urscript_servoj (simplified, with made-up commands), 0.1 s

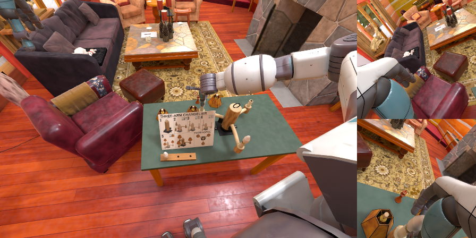R joints 93 65 -113 107 -145 67 -77, 632 -433 855, -4 -2 -100, 78 -63 -2, 36, tips 21 30 153, 34 86 154, 9 86 154. L joints 83 34 -36 111 50 -113 46, 687 166 1336, 0 0 -100, -100 0 0, 119, tips 22 14 152, 30 -130 154, 6 -130 154. Torso joints 543. Base. Camera 128 -30 1513, 54 -25 -81, -42 -91 0
right: servoj([1.6153, 1.1295, -1.9708, 1.8722, -2.5297, 1.1625, -1.3361])
right: rq_move(179)
right: set_thumb([0.021, 0.030, 0.153])
right: set_index([0.034, 0.086, 0.154])
right: set_middle([0.009, 0.086, 0.154])
left: servoj([1.4492, 0.6015, -0.6309, 1.9342, 0.8795, -1.9781, 0.7979])
left: rq_move(0)
left: set_thumb([0.022, 0.014, 0.152])
left: set_index([0.030, -0.130, 0.154])
left: set_middle([0.006, -0.130, 0.154])
set_torso([0.543])
set_base([0.000, 0.000, 0.0000])

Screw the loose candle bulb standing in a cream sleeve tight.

right: servoj([1.6422, 1.2198, -2.0085, 1.8664, -2.5484, 0.7977, -1.7481])
right: rq_move(184)
right: set_thumb([0.021, 0.033, 0.153])
right: set_index([0.033, 0.086, 0.154])
right: set_middle([0.009, 0.084, 0.154])
left: servoj([1.4494, 0.6015, -0.6319, 1.9330, 0.8785, -1.9777, 0.7968])
set_base([0.000, 0.000, -0.0001])
